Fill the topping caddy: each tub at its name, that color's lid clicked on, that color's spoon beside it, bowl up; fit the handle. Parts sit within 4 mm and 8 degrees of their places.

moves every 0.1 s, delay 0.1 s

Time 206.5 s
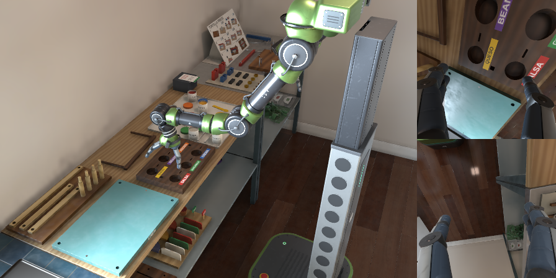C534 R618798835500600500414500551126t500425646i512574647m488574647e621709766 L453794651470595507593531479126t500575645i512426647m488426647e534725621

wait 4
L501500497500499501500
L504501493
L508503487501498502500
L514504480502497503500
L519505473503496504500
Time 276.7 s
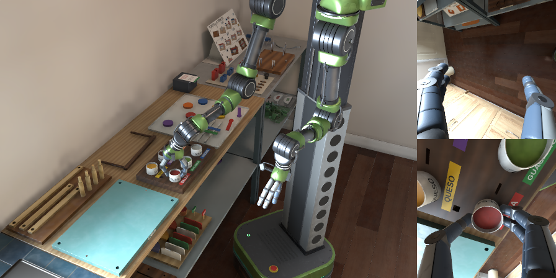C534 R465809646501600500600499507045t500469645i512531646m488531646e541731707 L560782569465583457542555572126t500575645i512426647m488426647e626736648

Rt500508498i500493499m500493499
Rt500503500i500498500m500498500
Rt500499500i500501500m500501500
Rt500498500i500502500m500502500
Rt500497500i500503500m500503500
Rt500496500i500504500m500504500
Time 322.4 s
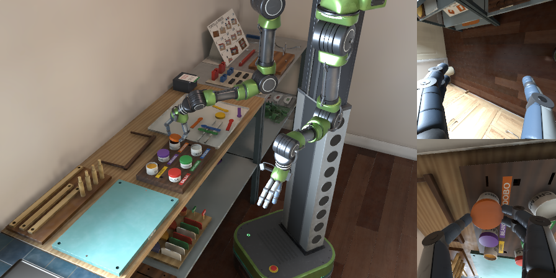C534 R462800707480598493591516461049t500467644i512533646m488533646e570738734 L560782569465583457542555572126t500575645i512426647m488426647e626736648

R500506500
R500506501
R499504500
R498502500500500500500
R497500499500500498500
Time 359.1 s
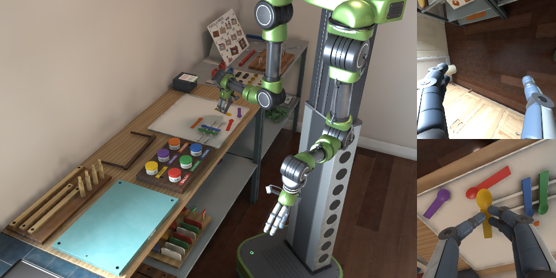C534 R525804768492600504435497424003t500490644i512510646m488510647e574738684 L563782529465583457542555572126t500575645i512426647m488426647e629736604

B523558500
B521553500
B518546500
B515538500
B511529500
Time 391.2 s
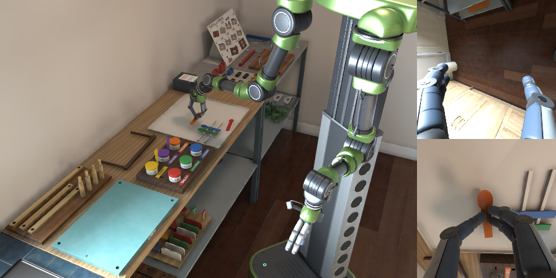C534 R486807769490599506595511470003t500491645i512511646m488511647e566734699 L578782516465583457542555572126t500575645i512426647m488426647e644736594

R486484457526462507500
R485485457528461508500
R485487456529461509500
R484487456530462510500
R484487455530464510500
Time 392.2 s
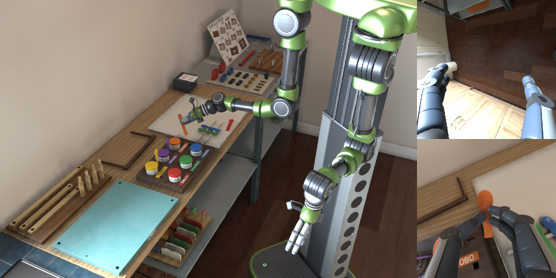C534 R471795732436562545564511576003t500491645i512511646m488511647e587738677 L578782515465583457542555572126t500575645i512426647m488426647e644736594

R485495461518481509500
R489502472510487506500
R493508483
R498508494
R500504498500499500500
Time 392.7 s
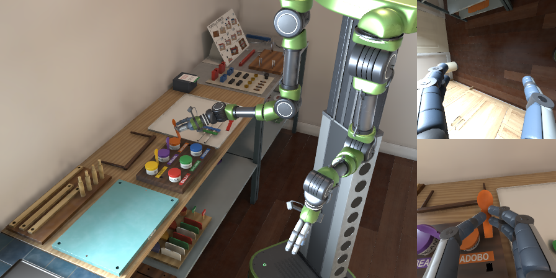C534 R465795719421545541545499589003t500491645i512511646m488511647e590738676 L578782515465583457542555572126t500575645i512426647m488426647e644736594

hold
hold
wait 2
R501500501
R501500502
hold
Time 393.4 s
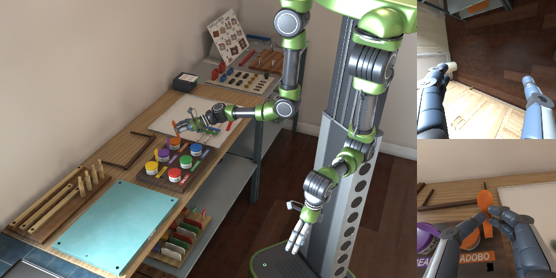C534 R465796719421546540545499589003t500491645i512511646m488511647e589738677 L578782515465583457542555572126t500575645i512426647m488426647e644736594

hold
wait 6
R499501500501501499500
R498503499502502498500
R497504499
R498504500
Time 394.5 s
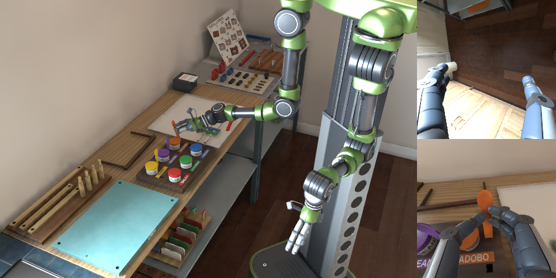C534 R464796719422546542546497589003t500491645i512511646m488511647e589738677 L578782515465583457542555572126t500575645i512426647m488426647e644736594

R499504501
R499503501
R500503501
R501502500501500502500
R505503498503500508500
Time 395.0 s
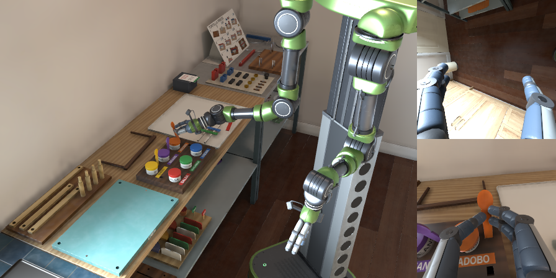C534 R464798719422546542546497589003t500491645i512511646m488511647e587738678 L578782515465583457542555572126t500575645i512426647m488426647e644736594

R510503495506500514500
R513505494508500517500
R514506494509500518500
R512508495508500517500
R510510497507500514500
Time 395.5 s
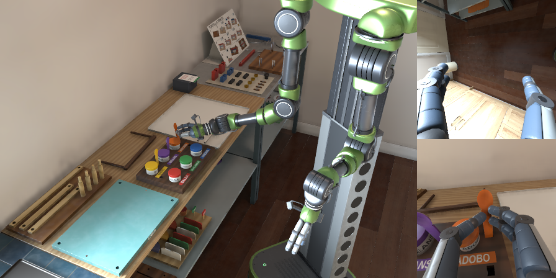C534 R467800717415528545546498589003t500491645i512511646m488511647e589738677 L578782515465583457542555572126t500575645i512426647m488426647e644736594

R506509499505500509500
R504508500
R502505500
R501502500500500501500
hold
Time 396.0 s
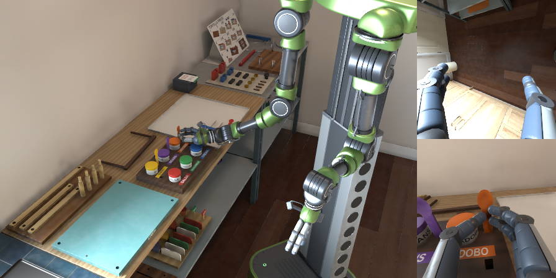C534 R469804716412513546547498588003t500491645i512511646m488511647e585738679 L578782515465583457542555572126t500575645i512426647m488426647e644736594

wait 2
Rm500487494
Rt500508496i500493497m500491496
Rt500499499i500500499m500499498
Rt500492501i500505500m500505499
Rt500491501i500506501m500506500
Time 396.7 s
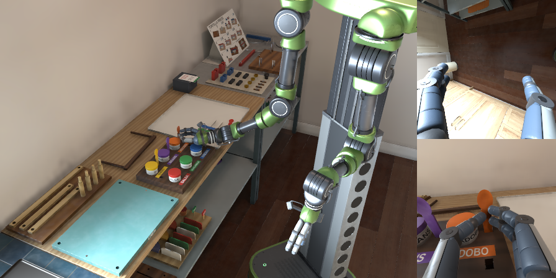C534 R469804716412513546547498588003t500491644i512511646m488511647e585738679 L578782515465583457542555572126t500575645i512426647m488426647e644736594

hold
hold
Rt500499500i500501500
R502499500t500496500i500504500m500504500
R507498497m500504500
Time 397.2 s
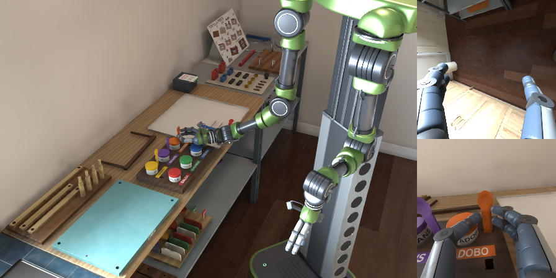C534 R469804716412513546547498588018t500482645i512517647m488516647e585738679 L578782515465583457542555572126t500575645i512426647m488426647e644736594

R513496494t500497500
R516494492
R515493494
R515494500500501500500
R518496507498503500500i500501500m500501500
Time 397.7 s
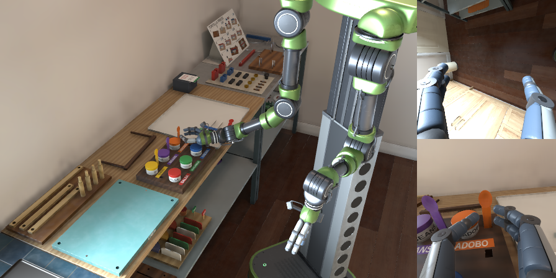C534 R474802714412513546547498588025t500478645i512520647m488520647e590738676 L578782515465583457542555572126t500575645i512426647m488426647e644736594

R526498519492505498500
R533499528486508496500
R536499534479509494500
R536499535474509492500
R535499535471510490500
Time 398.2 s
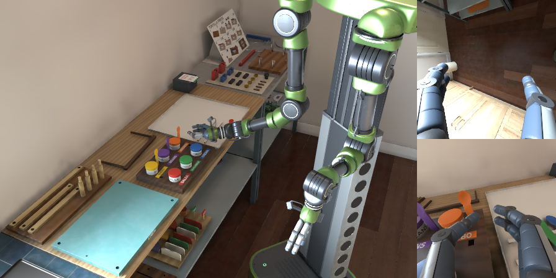C534 R485802722417524550554509584026t500478645i512521647m488521647e597737670 L578782515465583457542555572126t500575645i512426647m488426647e644736594

R535500535470511488500
R534500535471512486500
R534501536471513485500
R534501536471515483500
R533501536471517482500
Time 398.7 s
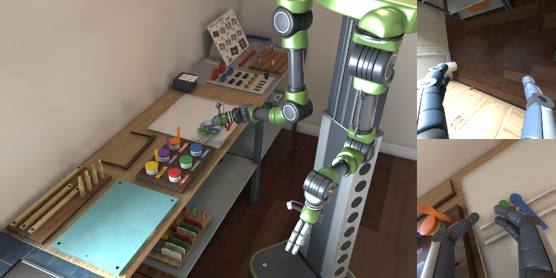C534 R500802738432559544569530565026t500478645i512521647m488521647e597736663 L578782515465583457542555572126t500575645i512426647m488426647e644736594

R533500536471519481500
R533500537471521480500
R533501536471524480500
R532501536471526479500
R531502535471529479500
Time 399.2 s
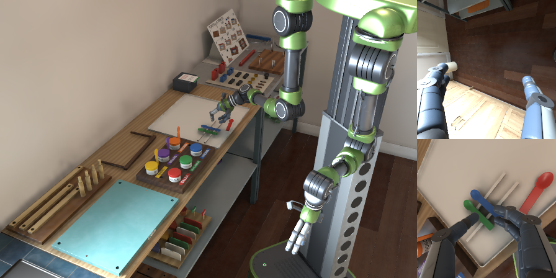C534 R517804755468592523593527524026t500478645i512521647m488521647e588738673 L578782515465583457542555572126t500575645i512426647m488426647e644736594

R531503535472530479500
R530505534477529482500
R528508531482525486500
R520512521488516491500
R513513512493508495500
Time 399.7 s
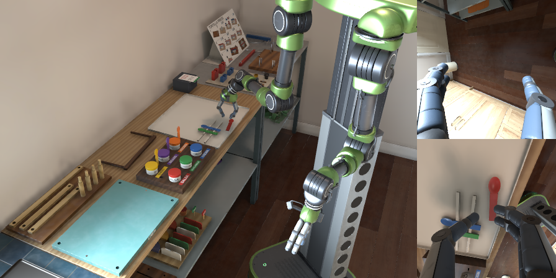C534 R529806768496600496598503481026t500478645i512521647m488521647e581738688 L578782516465583457542555572126t500575645i512426647m488426647e644736594

R506510504
hold
hold
hold
hold
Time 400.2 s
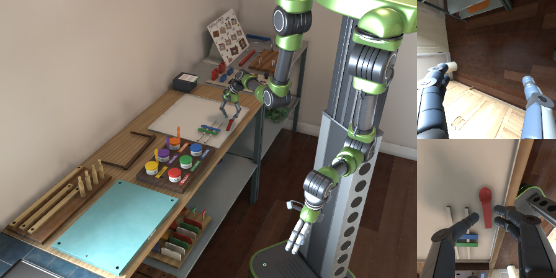C534 R532810771500600490597497474026t500478645i512521647m488521647e579737693 L578782516465583457542555572126t500575645i512426647m488426647e644736594

hold
R501507499
R501514498500501500500
R501518498
R500516498t500504500i500495500m500495500
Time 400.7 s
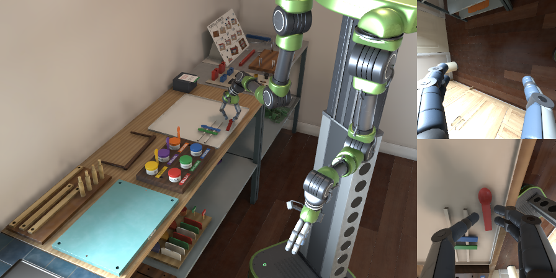C534 R532813771500600490596497474026t500478645i512521647m488521647e579737693 L578782516465583457542555572126t500575645i512426647m488426647e644736594

R500513499t500505500
R501511499t500505500i500494500m500494500
R501507500t500505500i500494500m500494500
Rt500505500i500494500m500494500
Rt500505500i500494500m500494500
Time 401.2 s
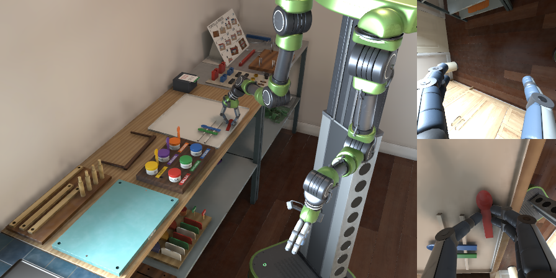C534 R532818770500600490596497473013t500484646i512515647m488514647e579737694 L578782516465583457542555572126t500575645i512426647m488426647e644736594

Rt500499500i500500499m500494500
Ri500500499m500494499
Rm500493499
Rt500506498i500496499m500498499
Rt500509497i500494498m500497498
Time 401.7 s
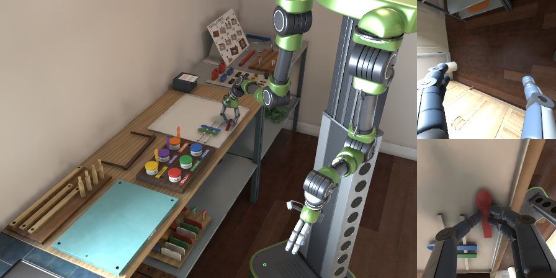C534 R532818770500600490596497473011t500483646i512514647m488508647e579737694 L578782515465583457542555572126t500575645i512426647m488426647e644736594

hold
Ri500495499m500495498
Ri500496499
Rt500505498
Rt500506498i500495498m500494497
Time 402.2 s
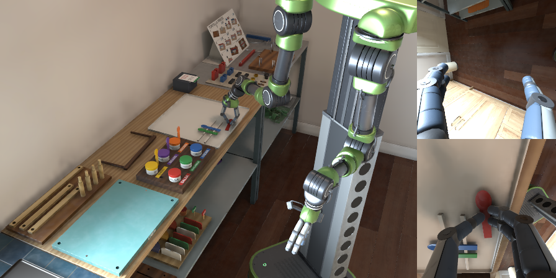C534 R532818770500600490596497473004t500488644i512510646m488509647e579737694 L578782515465583457542555572126t500575645i512426647m488426647e644736594

hold
Rt500508497i500494498m500493497
R501500499
R501495499t500509496i500494498m500491496
R501488500t500510496i500493498
R501481500t500511495i500492497m500490495
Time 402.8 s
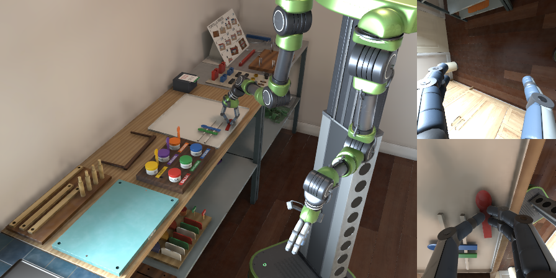C534 R532817770500600490596497473003t500489644i512509645m488509647e579737694 L578782516465583457542555572126t500575645i512426647m488426647e644736594

R501478500
R501479499t500513494i500491496m500488495
R501482499
hold
R501494500
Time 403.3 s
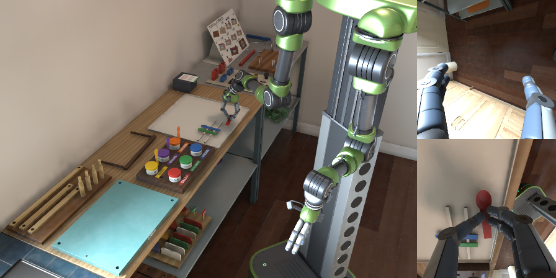C534 R532809770500600491596497473003t500489644i512509646m488509647e580737692 L578782516465583457542555572126t500575645i512426647m488426647e644736594

hold
hold
hold
hold
R500496499e500496499 L501496499e500496500
R500491500e500492499 L501492500e500492500
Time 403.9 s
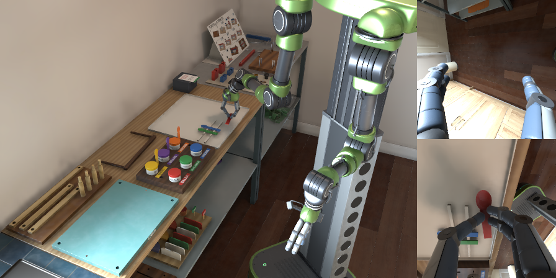C534 R532808770500600490596497473003t500489644i512509646m488509647e580737692 L578782516465583457542555572126t500575645i512426647m488426647e644736594

R500489500e500489499 L501489500e500489500
L501493500
hold
hold
hold
B500499500
